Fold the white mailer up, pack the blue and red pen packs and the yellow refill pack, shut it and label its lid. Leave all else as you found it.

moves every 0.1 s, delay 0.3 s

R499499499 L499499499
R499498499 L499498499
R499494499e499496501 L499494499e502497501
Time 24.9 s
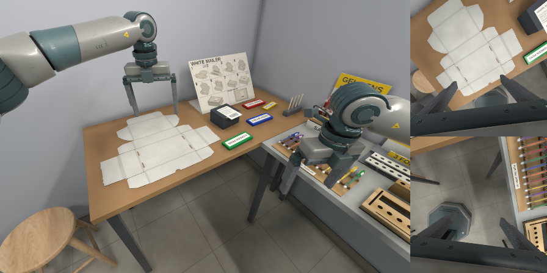C538 R574606325500600500599500514128e650562299 L457581387500600500599500514128e404526321 E492538

R499489499e499490501 L499489498e502491501
R499482499e499484501 L499483498e502485501
R500477498e499480501 L499478498e502480501
R500472499e499476502 L499472499e503476501
R499469499e498475502 L499469499e503474501
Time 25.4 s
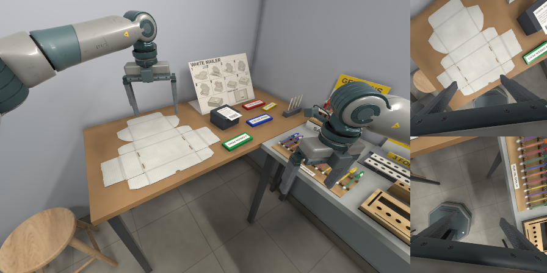C538 R574606325500600500599500514128e650562299 L457581386500600500599500514128e404525320 E492538

R499470499e498474502 L499469499e503474501
R499470499e499473502 L499470499e503474501
R499473499e499475501 L499474499e502476501
R499472499e499475502 L500473498e502475501
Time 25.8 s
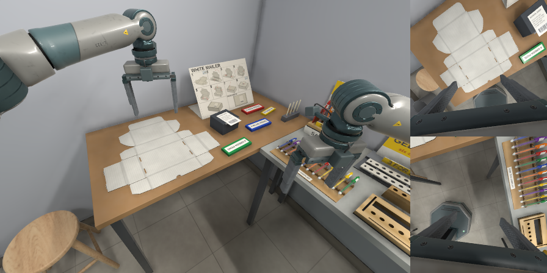C538 R574605325500600500599500514128e650562299 L457580387500600500599500514128e404525320 E492538

R499472499e499474502 L500473498e502475501
R499473499e499474501 L499473499e502475501
R499473499e499474501 L499473499e502476501
R499473499e499475501 L499473499e502475501
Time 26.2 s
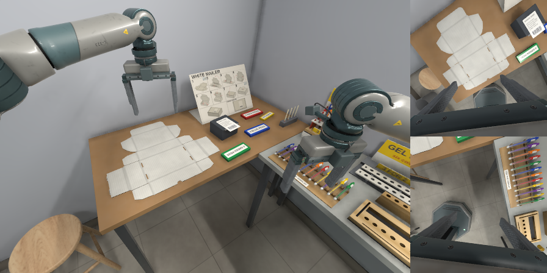C538 R574605325500600500599500514128e650562299 L457580386500600500599500514128e404525320 E492538

R499472499e499474501 L499472498e502474501
R499471498e499474501 L499472498e502474501
R499471498e499473501 L499471498e502474501
R499470499e499473502 L499470499e503474501
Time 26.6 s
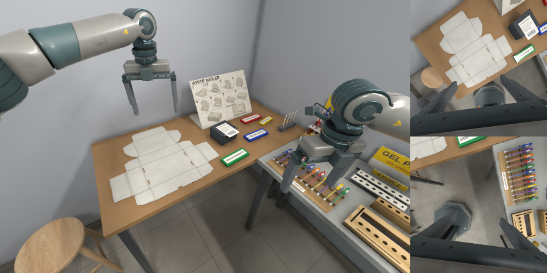C538 R574605325500600500599500514128e650563299 L457580387500600500599500514128e404526320 E492538

R499473499e499474501 L499473499e503475501
R499474499e499476501 L499474499e503476501
R499475499e499477501 L499476498e502477501
R499474499e499476501 L499474498e502477501
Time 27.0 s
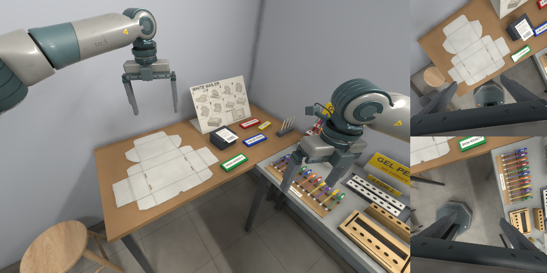C538 R574604325500600500599500514128e650563299 L457579386500600500599500514128e404526320 E492538

R499474498e499476501 L499474498e502477502
R499472498e499474501 L499472499e503475502
R499472498e499474501 L499473499e503475502
R499474499e499474501 L499475499e502475502
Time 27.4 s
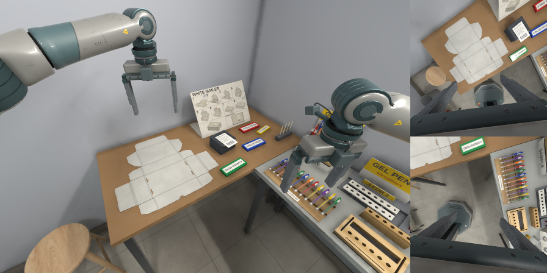C538 R574605325500600500599500514128e650562299 L457580386500600500599500514128e404525320 E492538

R499480499e500477500 L499480498e501479502
R499485499e500484500 L499485498e501485501
Re499492501 L499491498
hold
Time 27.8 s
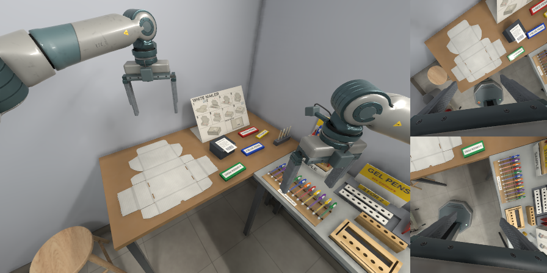C538 R574605325500600500599500514128e650563299 L457581386500600500599500514128e404526320 E492538

hold
hold
B501499502
B505496511
B511491526
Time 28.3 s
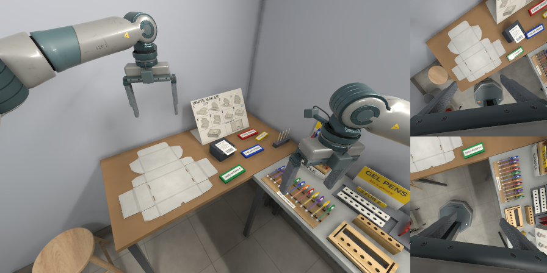C538 R574607325500600500599500514128e650563298 L457582386500600500599500514128e404526320 E492538

B519486542
B525482555
B529479565
B531477570
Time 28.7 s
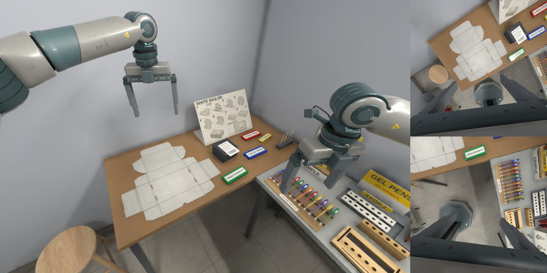C538 R574606326500600500599500514128e650563300 L457581387500600500599500514128e404526322 E492538

B532477570
L498497496 B529479565
B525482557
B519486545
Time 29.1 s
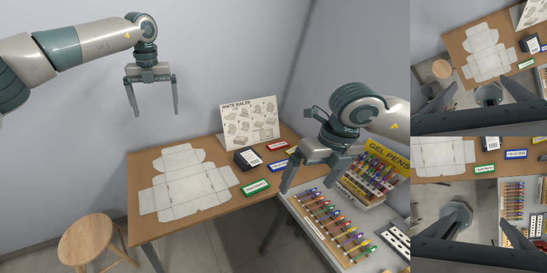C538 R574607325500600500599500514128e649563304 L457582386500600500599500514128e402526319 E492538

B513490529
B505496513
hold
hold
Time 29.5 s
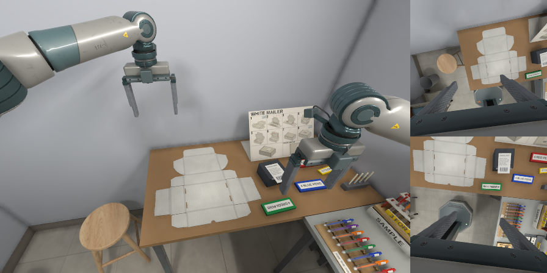C538 R573607325500600499599500514128e650562298 L456582386500600500599500514128e403526319 E492538

hold
hold
hold
hold
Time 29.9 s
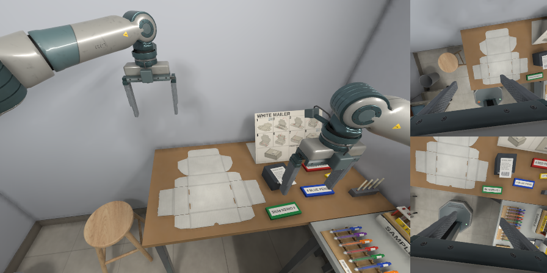C538 R574606325500600500599500514128e650562299 L457581386500600500599500514128e403526320 E492538

hold
hold
hold
hold
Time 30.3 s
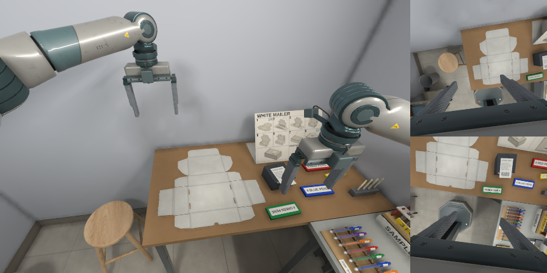C538 R574607325500600500599500514128e650563298 L457582386500600500599500514128e404526320 E492538

hold
E501502
E507518
E517543
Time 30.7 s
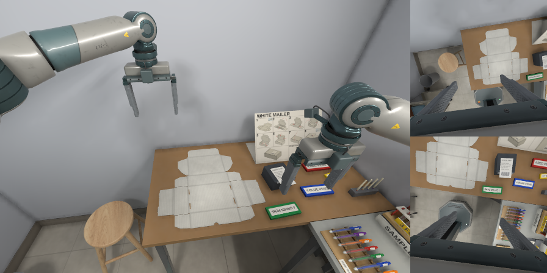C538 R574606325500600500599500514128e650563299 L457581386500600500599500514128e404526321 E492538

E525565
E526568
E518548
hold
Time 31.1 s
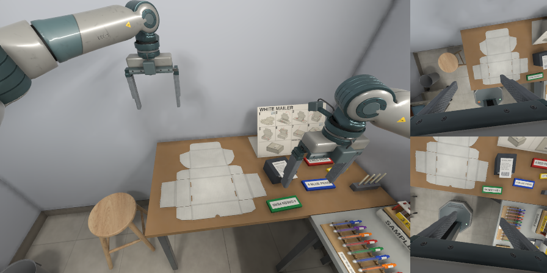C542 R576605324500600500599500511128e652561296 L461580388500600500599500511128e406525323 E494542

hold
hold
hold
hold
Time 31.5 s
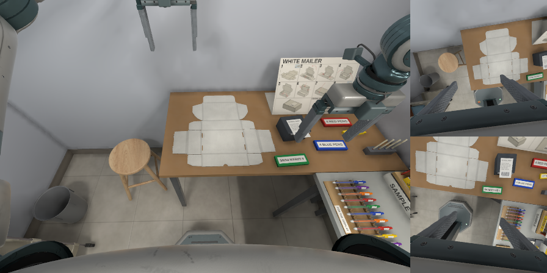C555 R584601321500600500600500503128e657557285 L475576394500600500600500503128e414520335 E499555

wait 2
L499500498
L500502497499499499500
L503505495498498497500
L505508493497497495500
L508511490495495493500e496510501
L510515488494494492500e496509501
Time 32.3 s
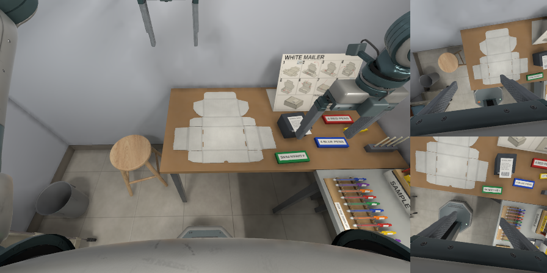C556 R584601320500600500600500502128e657557285 L475576394500600499600500503128e415520335 E499556

L513517485492492490500e495512502
L516519483491491489500e494515502
L518519481489489487500e492518502
L520520479487487486500e490521501
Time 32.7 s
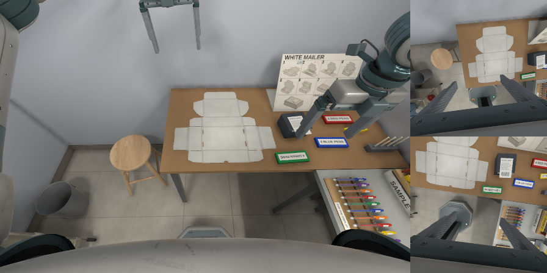C556 R584601320500600500600500502128e657557285 L478580392507600495599493508128e413523335 E499556

L522520477484485485500e488525500
L524518475482483484500e488524500
L524516474480481483500e485527499
L525513474477479483500e485527498
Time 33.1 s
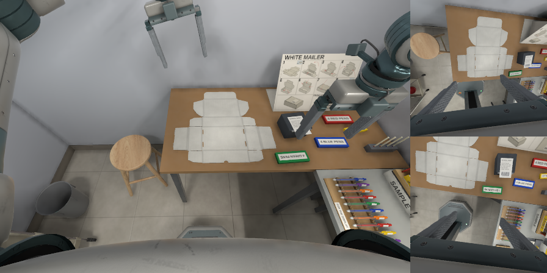C556 R584601320500600500600500502128e657557285 L485587386523596484596481522128e409528336 E499556

L525510476474476483500e482531496
L525507478471475483500e484532496
L524504481469473483500e481534494
L522502485466471484500e482536494
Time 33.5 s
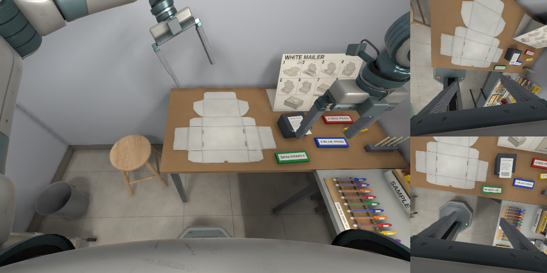C556 R584601320500600500600500502128e657557285 L495594377549582469580471552128e402539335 E499556

L518499490462470485500e480537491
L514499496459469485500e479536489
L509500503456468486500e479538487
L504502510452468487500e479538485
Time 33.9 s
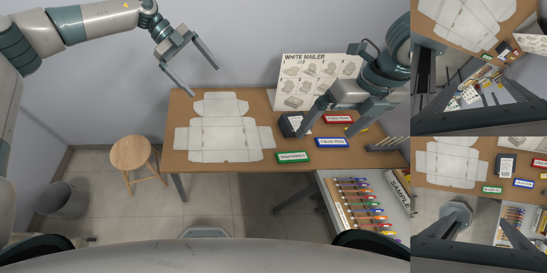C556 R584600320500600500600500502128e657557285 L503595371571560464557481580128e397547333 E499556

L497507516449468488500e478538482
L490514522446467489500e478537481
L483521527444467489500e477534479
L478531532441466490500e479535478
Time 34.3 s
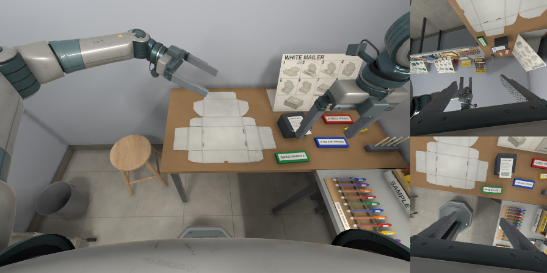C556 R584601321500600500600500502128e658557285 L507596373593525475518530594128e387562327 E499556

L474544538439465491500e482532479
L476553543439465493500
L484555545445466496500
L493551545453468500500
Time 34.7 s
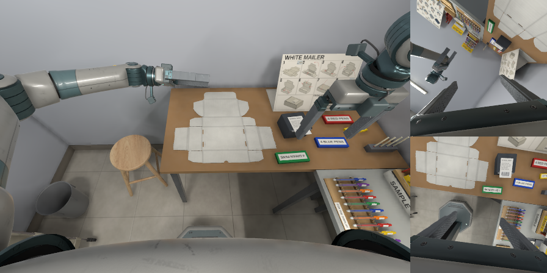C556 R584601320500600500600500502128e658557285 L503603381600506501495578562128e381570321 E499556

L499546543460471502500
L501541540465472503500
L499540535468472503500
L497539530469472503500e521510510
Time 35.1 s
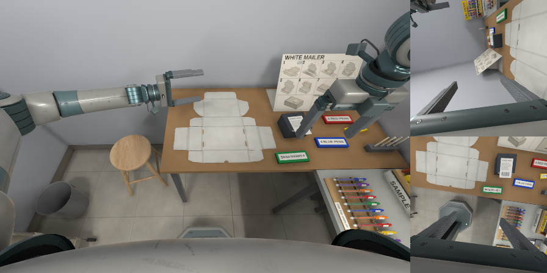C556 R584600321500600500600500502128e658557285 L497621397593512536489599494128e379579317 E499556

L493538524470472503500e522507511
L491536519471471502500e523505512
L488536512472471502500e522506511
L486536506473470502500e522506510
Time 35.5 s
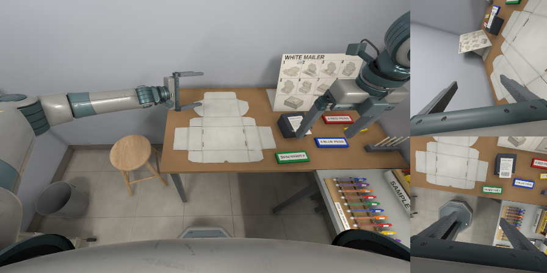C556 R584600321500600500600500502128e658557285 L496638411574537556498585447128e387583321 E499556

L484533501474470502500e522505510
L482530496475469501500e521502510
L479526493475467499500e520500510
L477520491475465497500e518496510
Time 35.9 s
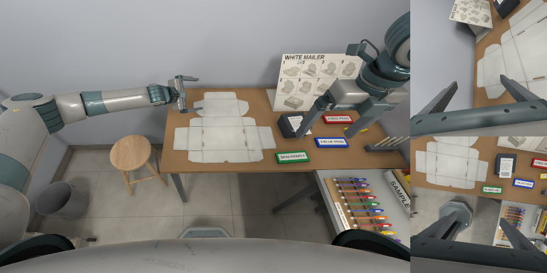C556 R584601321500600500600500502128e658557285 L491652415552558562520562424128e393585324 E499556

L476513489476465495500e515493510
L477508487477465495500e513491509
L479503486479467494500e511490509
L481500486481468494500e509488508
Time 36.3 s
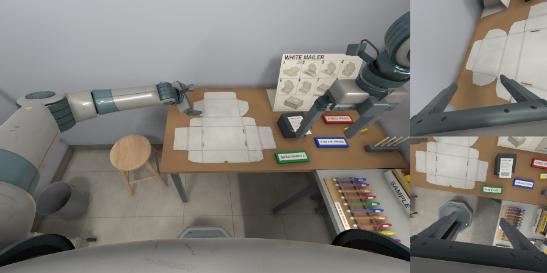C556 R584601321500600500600500502128e658557285 L485660414532574559548540422128e398585326 E499556

L482498486483470495500e509488508
L484497485485472496500e508489507
L486496485486474497500e507490506
L488495484488477497500e507491506
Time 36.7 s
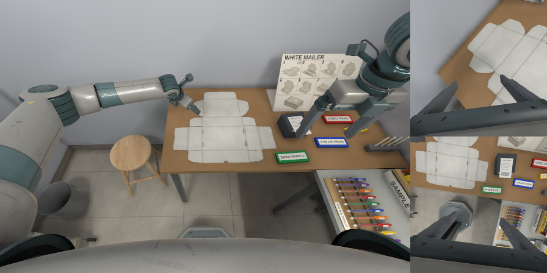C556 R584601321500600500600500502128e657557285 L478662409517586547579517442128e400581329 E499556

L490495485489479498500e506491505
L491494486490481498500e506491505
L492495487491483499500
L492494488492485499500
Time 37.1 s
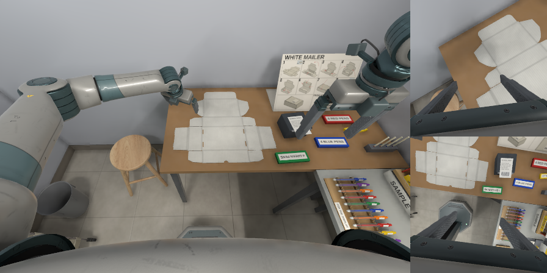C556 R584601321500600500600500502128e657557285 L473661404507594534596504472128e402577331 E499556

L494495490494487500500
L495495492495489500500e505496503
L496496493496492500500e505496503
L497497495497495500500e503496502
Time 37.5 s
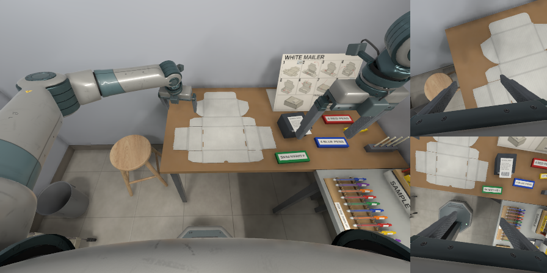C556 R584601321500600500600500502128e657557285 L471660400502596526599500490128e403575332 E499556

L498498496498497500500
hold
hold
hold
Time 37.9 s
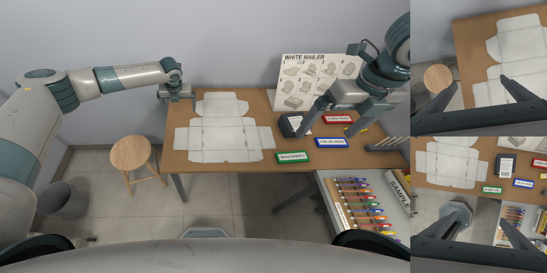C556 R584601321500600500600500502128e657557285 L469659398500598521600500501128e404573332 E499556

hold
hold
L499499498
L498498497
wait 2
L499499499
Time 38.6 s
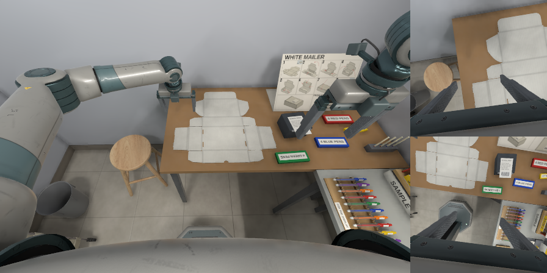C556 R584600321500600500600500502128e657557285 L469658397499598520600500502128e404573333 E499556

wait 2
R498499498
R496500498499501501500
R492502496498502503500
R487504495496503505500
R482505493494505507500e497502504
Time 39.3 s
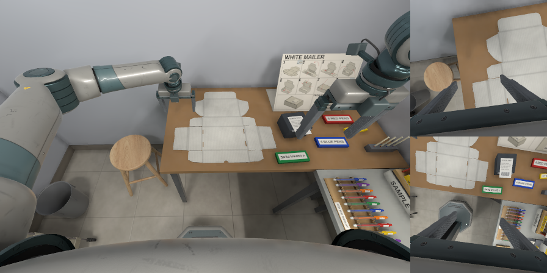C556 R584600320500600500600500502128e657557285 L469658397499598520600500502128e403573332 E499556

R477506492492507509500e498502504
R472506490490509511500e499502503
R467506488488511513500e499505503
R463505488486513515500e498505503
